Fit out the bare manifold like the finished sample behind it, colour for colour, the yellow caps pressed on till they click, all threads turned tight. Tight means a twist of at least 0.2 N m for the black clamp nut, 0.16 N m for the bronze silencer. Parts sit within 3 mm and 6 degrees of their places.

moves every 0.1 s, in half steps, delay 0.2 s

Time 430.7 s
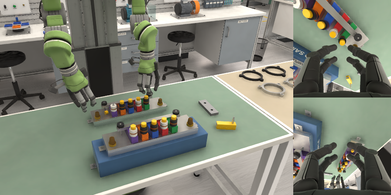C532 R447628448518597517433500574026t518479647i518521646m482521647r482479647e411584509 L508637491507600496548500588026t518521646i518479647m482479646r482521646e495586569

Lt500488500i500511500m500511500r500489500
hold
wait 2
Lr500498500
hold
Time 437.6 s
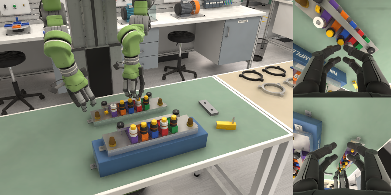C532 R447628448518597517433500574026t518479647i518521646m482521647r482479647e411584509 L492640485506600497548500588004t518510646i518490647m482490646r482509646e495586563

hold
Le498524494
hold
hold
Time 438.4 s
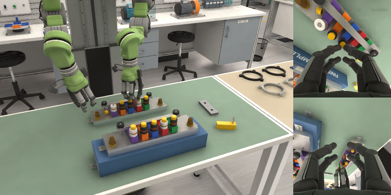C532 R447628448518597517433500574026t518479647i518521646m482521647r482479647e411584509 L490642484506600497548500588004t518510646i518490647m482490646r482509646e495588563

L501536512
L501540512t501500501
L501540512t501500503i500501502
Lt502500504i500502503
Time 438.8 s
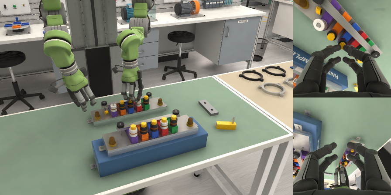C532 R446628449518597516433500574026t518479647i518521646m482521647r482479647e411584509 L490644484505600495548502588004t518509645i518489646m482490646r482509646e495589563

L501540510t502501504i500504503
L501542510
L501542510
L501534510
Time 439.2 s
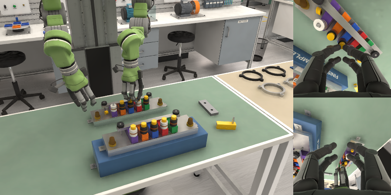C532 R447628449518597516433500574026t518479647i518521646m482521647r482479647e411584509 L490643485504600495548502588003t518508647i518489647m482490646r482509646e495589563

L501524508
R502500498 L500506506
L500490504t500501498i500500498
L498482502t499503495i500499496
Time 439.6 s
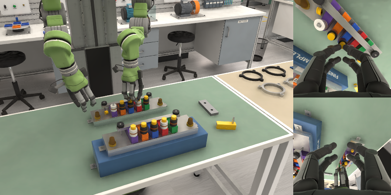C532 R446628448518597516433500574026t518479647i518521646m482521647r482479647e411584509 L490643484504600496548502588003t519509648i518490648m482490646r482509646e495589563

L496478500t499501496i500494497
L488486499t499500500i500499499
L477496494
L465500487i500503501
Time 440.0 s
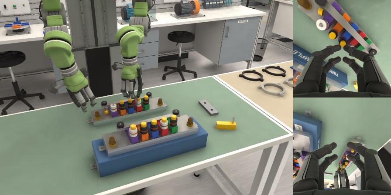C532 R447628448518597517433500574026t518479647i518521646m482521647r482479647e411584509 L489640484506600497548500588006t518510644i518488646m482490646r482509646e495587562

L459500483t500500501
L469506488
L486512497
hold
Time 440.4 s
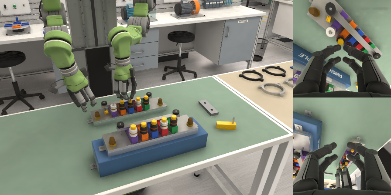C532 R447628448518597517433500574026t518479647i518521646m482521647r482479647e411584509 L482640481506600497548500588004t518510647i518490647m482490646r482509646e494586559

L498502504
hold
hold
L502510502
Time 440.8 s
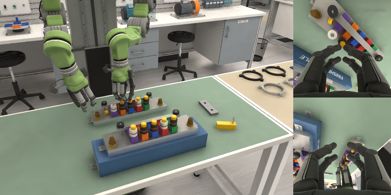C532 R447628448518597517433500574026t518479647i518521646m482521647r482479647e411584509 L481641481506600496548500588004t518510647i518490647m482490646r482509646e494587558

L502520502
L500524504
L501528508
L503534510t501498499i500497502
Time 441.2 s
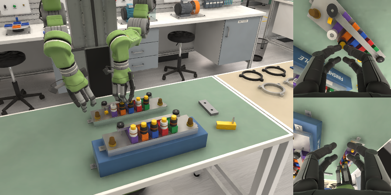C532 R447628448518597517433500574026t518479647i518521646m482521647r482479647e411584509 L481643481506600496548501588003t518510647i518491646m482490646r482509646e494588558

L503540512t501497499i500496504
L503542512t502497499
Lt502496500i500499504
Li500501504
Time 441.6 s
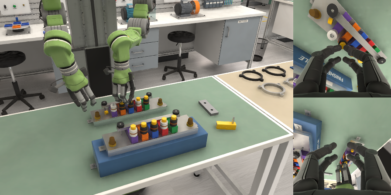C532 R447628449518597516433500574026t518479647i518521646m482521647r482479647e411584509 L481644481504600495548503588003t518510646i518491644m482490646r482509646e494588558

hold
L503540512
L503532512
L503520510
L501504508
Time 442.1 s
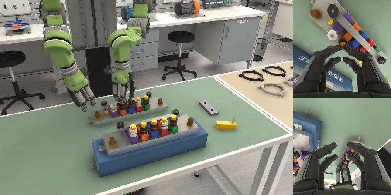C532 R447628449518597516433500574026t518479647i518521646m482521647r482479647e411584509 L481644481503600495548503588001t519509646i518492645m482490646r482509646e494588558

L500486506t499501499i500496501
L500480504t497503499i500495500
L496480500t498503500i500496499
L488488497t500501501i500499500
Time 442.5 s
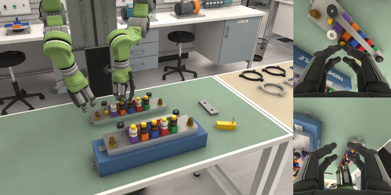C532 R447628448518597517433500574026t518479647i518521646m482521647r482479647e411584509 L481642481505600497548501588001t519508646i518491647m482490646r482509646e494587558

L475494492i500502500
L465498487
L459500483
L469508490
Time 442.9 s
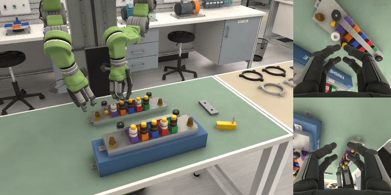C532 R447628448518597517433500574026t518479647i518521646m482521647r482479647e411584509 L479640480506600497548500588006t518510647i518489647m482490646r482509646e493586556

L486512497
hold
hold
hold
